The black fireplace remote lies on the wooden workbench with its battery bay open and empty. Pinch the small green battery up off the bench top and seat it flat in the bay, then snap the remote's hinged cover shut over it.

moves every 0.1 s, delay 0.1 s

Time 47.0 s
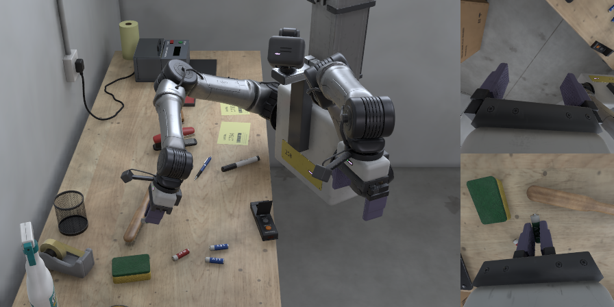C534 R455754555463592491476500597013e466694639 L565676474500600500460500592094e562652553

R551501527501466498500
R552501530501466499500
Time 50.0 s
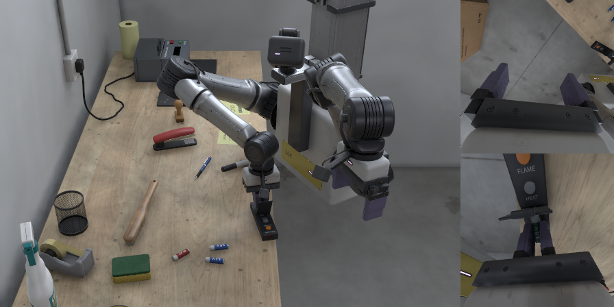C534 R527766585501600496402500479013e468692637 L565676474500600500460500592094e562652553

R501505494
R501503493
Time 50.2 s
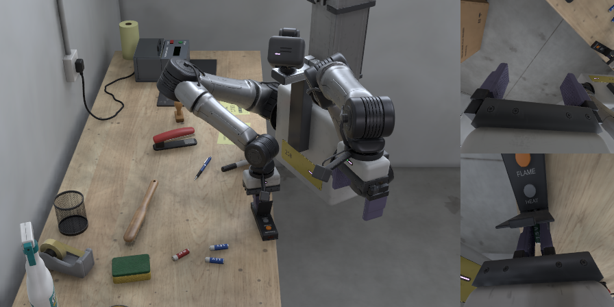C534 R527768585501600496402500479013e468693636 L565676474500600500460500592094e562652553

R501502494500500500513
R501501496
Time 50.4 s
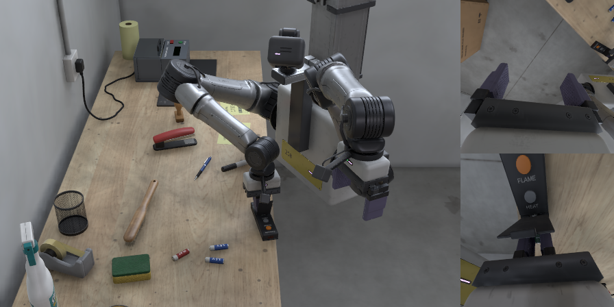C534 R527769583501600496402500479013e469694635 L565676474500600500460500592094e562652553

hold
hold
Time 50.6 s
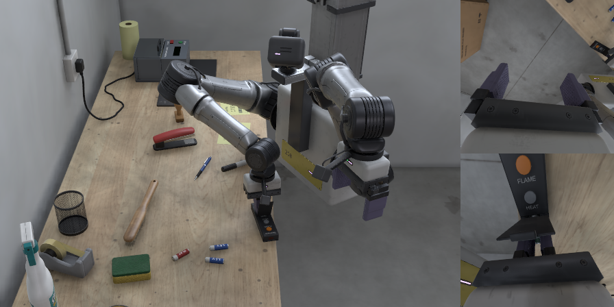C534 R527769582501600496402500479014e469694634 L565676474500600500460500592094e562652553

hold
hold
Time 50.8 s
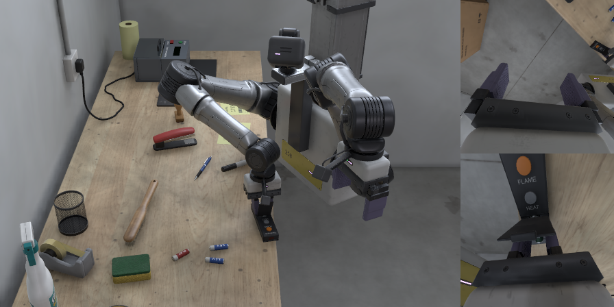C534 R527769582501600496402500479026e469694634 L565676474500600500460500592094e562652553

R500499500499500500500
R500494500493500499500
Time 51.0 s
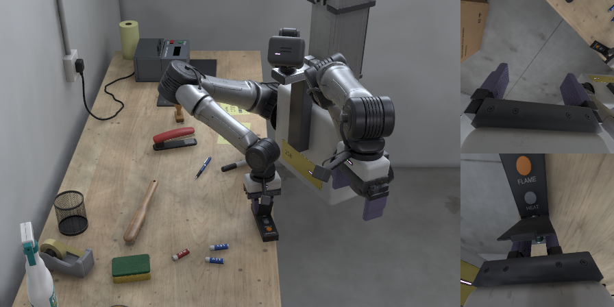C534 R527769582501600496402500479026e469694634 L565676474500600500460500592094e562652553

R499488500487500497500
R495487500482500496500
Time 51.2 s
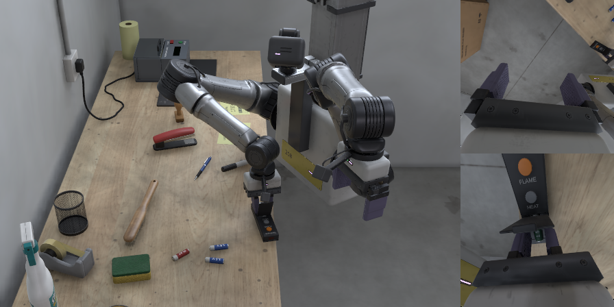C534 R527767582502599490402500479026e468693636 L565676474500600500460500592094e562652553

R491489499480500496500
R491493499483500497500
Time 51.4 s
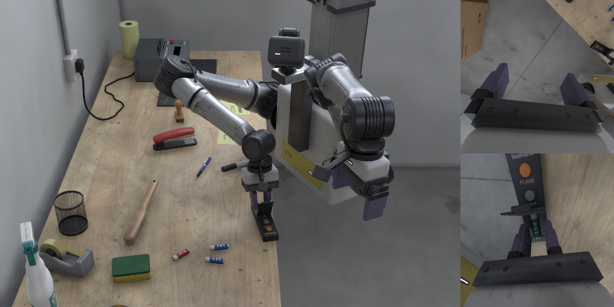C534 R526764582505597476402500479026e466693641 L565676474500600500460500592094e562652553

R492497499488500497500
R495499499494500498500
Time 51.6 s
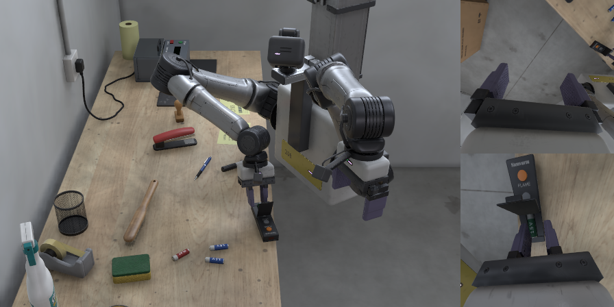C534 R524763582507593465402500479026e462694647 L565676474500600500460500592094e562652553

hold
hold
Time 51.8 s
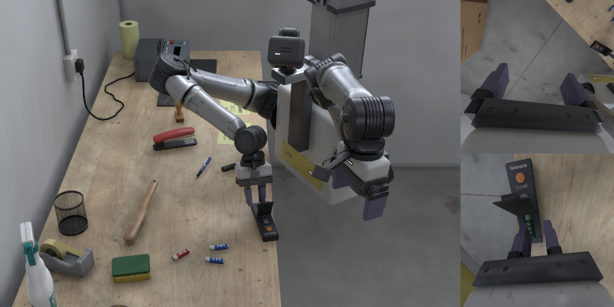C534 R523763582509592462402500479026e460695650 L565676474500600500460500592094e562652553

hold
R500503499
R500506498
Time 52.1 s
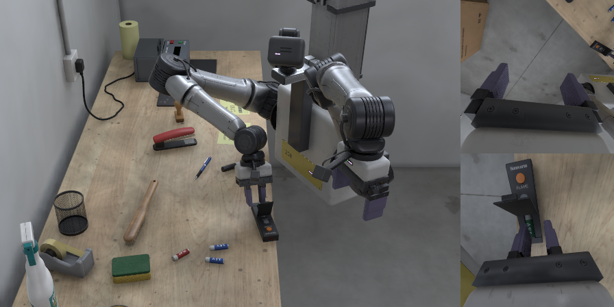C534 R523763581509592462402500479026e460695650 L565676474500600500460500592094e562652553

R501507498e501501496
R501507499499500500500
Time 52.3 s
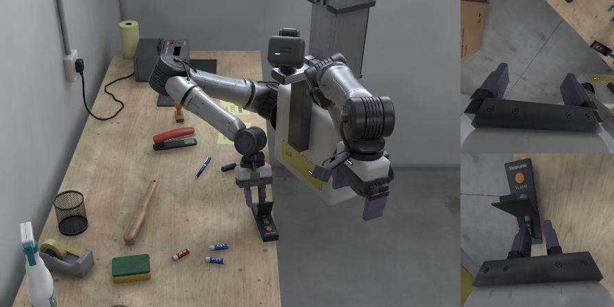C534 R523764581508592462402500479026e460696649 L565676474500600500460500592094e562652553

R500509501
R500512502
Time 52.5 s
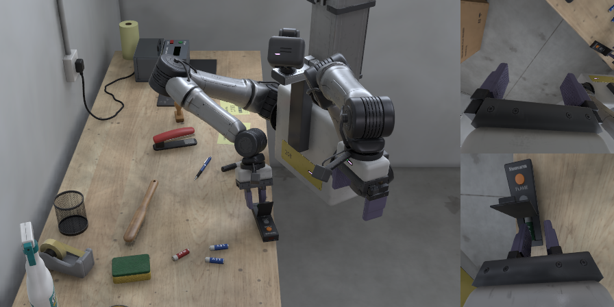C534 R523765581509592461402500479026e461696649 L565676474500600500460500592094e562652553

R501515503
R501517503
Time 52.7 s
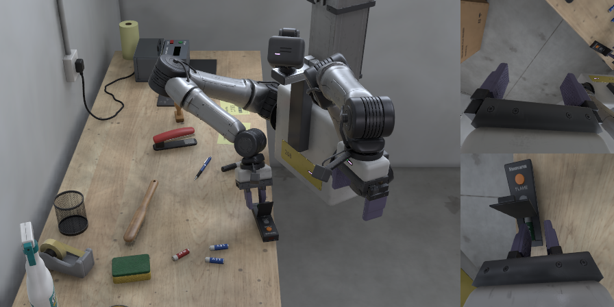C534 R523765581509592461402501479026e460696649 L565676474500600500460500592094e562652553

R501518503
hold
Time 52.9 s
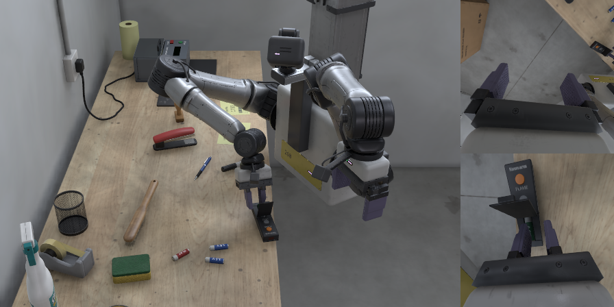C534 R523765581510591461402501479026e460696649 L564676474500600500460500592094e562652553

hold
R501519504
hold
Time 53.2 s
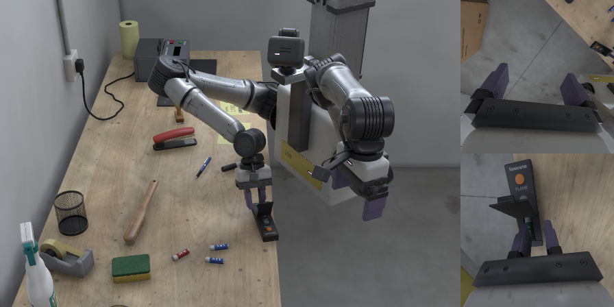C534 R523765581510591461402502479026e460697650 L564676474500600500460500592094e562652553

R501520504
hold
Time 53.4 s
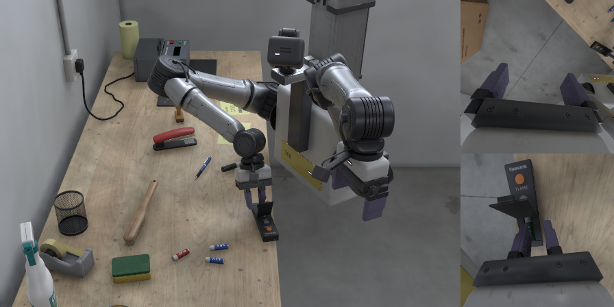C534 R523765581510591461402502479026e460697650 L564676474500600500460500592094e562652553

hold
R502520505
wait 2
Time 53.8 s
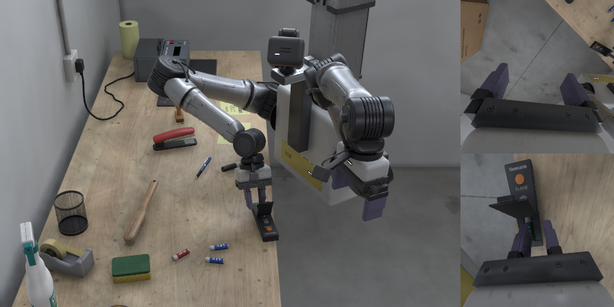C534 R523765581510591460402502479025e460697650 L564676474500600500460500592094e562652553

R501520505
R500520504
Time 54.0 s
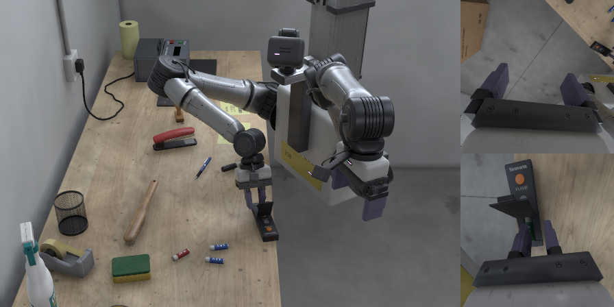C534 R523765581510591460402502479025e460697650 L564676474500600500460500592094e562652553

hold
R500520503
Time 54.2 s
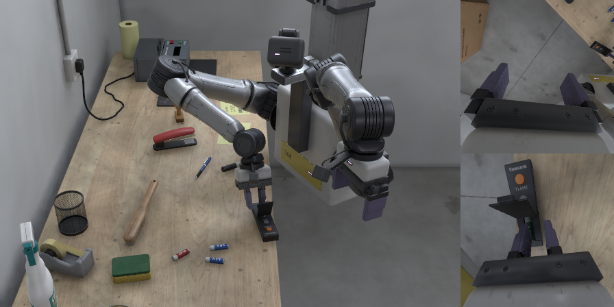C534 R523765581510591460402502479026e460697650 L565676474500600500460500592094e562652553

R501520503
hold
R502520503
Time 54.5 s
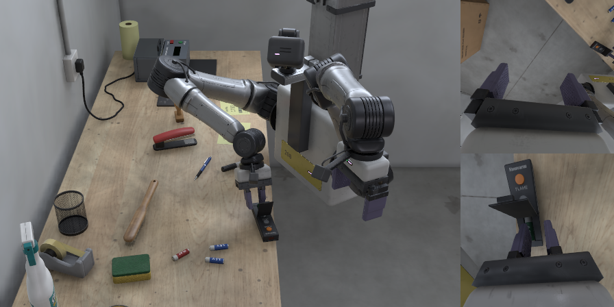C534 R523765581511591461402502479026e460697650 L564676474500600500460500592094e562652553

R502521504
hold
R501521504
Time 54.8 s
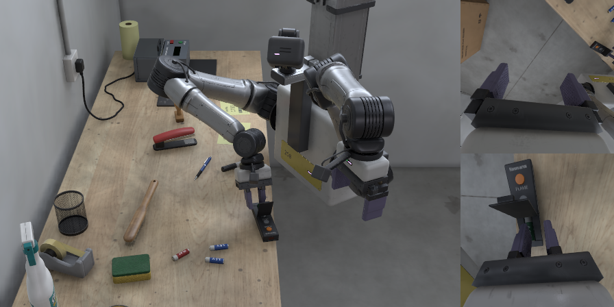C534 R523765581510591461402502479025e460697650 L564676474500600500460500592094e562652553

hold
hold
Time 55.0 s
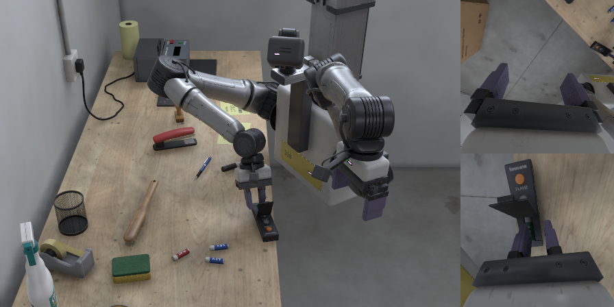C534 R523765581510591460402502479026e460697650 L564676474500600500460500592094e562652553

R501514502
R501508501
R501502499
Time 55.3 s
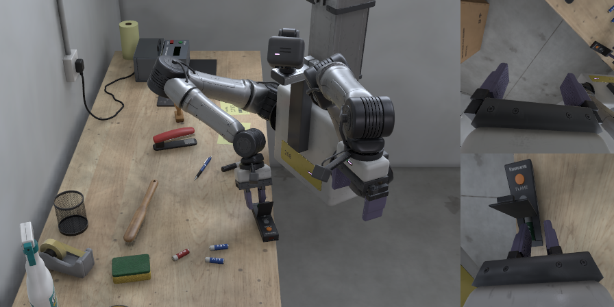C534 R523765581510591461402502479026e460697650 L564676474500600500460500592094e562652553

R501497498e504492496
R500497500
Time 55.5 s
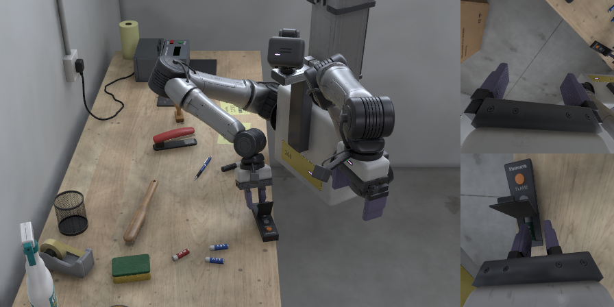C534 R523765581510592462402501479025e460697649 L565676474500600500460500592094e562653553

R498499503
R498505505
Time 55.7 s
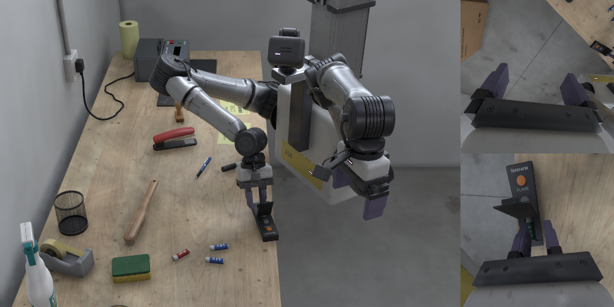C534 R524764581509592462402501479026e461695649 L565676474500600500460500592094e562652553

R500508503
R501510502
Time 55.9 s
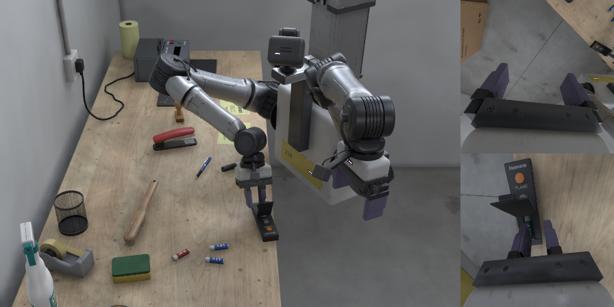C534 R523765582509592461402500479026e460695650 L565676474500600500460500592094e562652553

R501513502
R501516503
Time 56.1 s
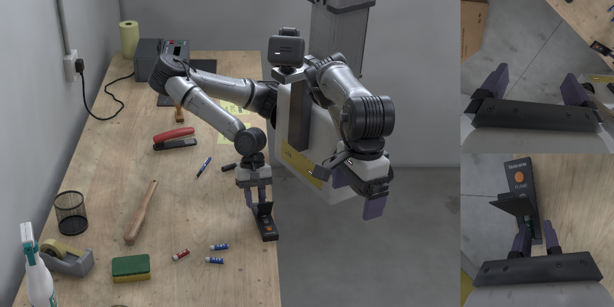C534 R523765582509592461402500479026e460696650 L565676474500600500460500592094e562652553

R502519503
R502520503
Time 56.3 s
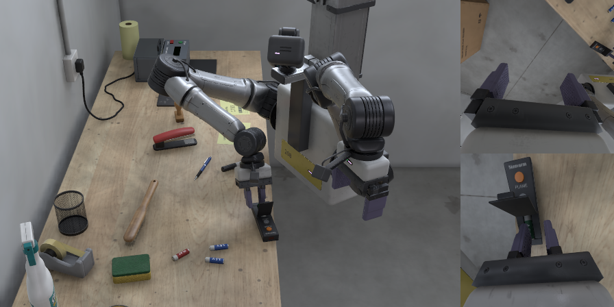C534 R523765582509591461402501479026e460696650 L565676474500600500460500592094e562652553

hold
hold
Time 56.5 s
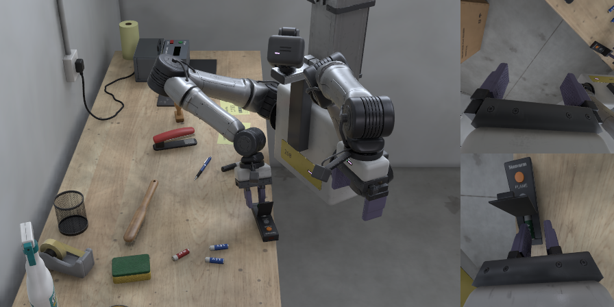C534 R523765582510591461402501479025e460696650 L564676474500600500460500592094e562652553

R502521504
hold
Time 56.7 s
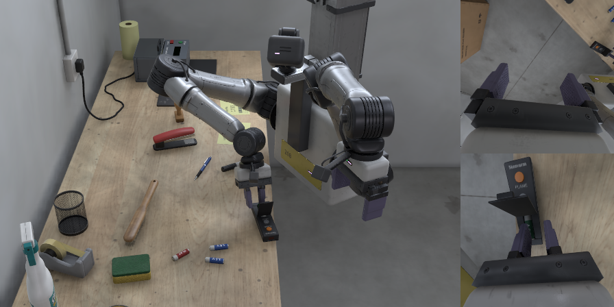C534 R523765582510591461402502479025e460696650 L564676474500600500460500592094e562652553

R501521505
R501522505
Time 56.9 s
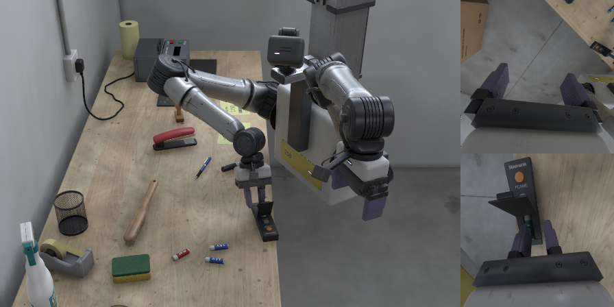C534 R523765582510591460402502479025e460696650 L564676474500600500460500592094e562652553

hold
hold
hold
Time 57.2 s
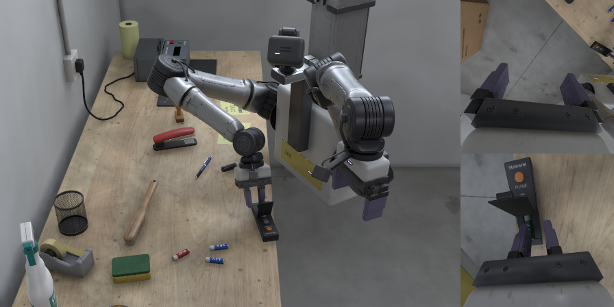C534 R523765582511591460402502479026e459697651 L564676474500600500460500592094e562652553

R502525505
R502527505
R502501503500500500500
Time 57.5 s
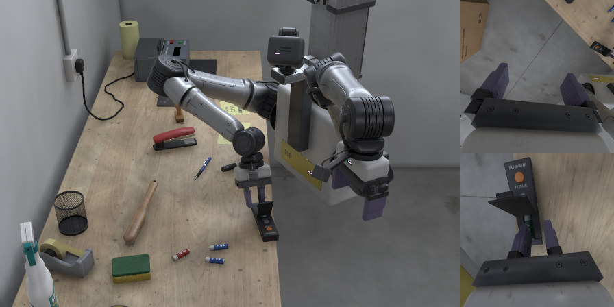C534 R523765582511591460402502479026e459697651 L564676474500600500460500592094e562652553

hold
hold
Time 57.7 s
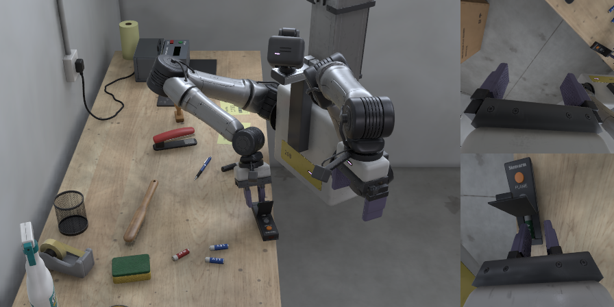C534 R523764582512591461402504480026e459697651 L565676474500600500460500592094e562652553

hold
hold
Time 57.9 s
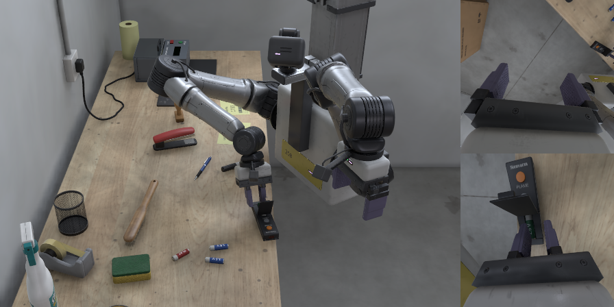C534 R524765583511591460402503479026e459698651 L565676475500600500460500592094e562652553

R500498500501499503500
R501495500502499503474
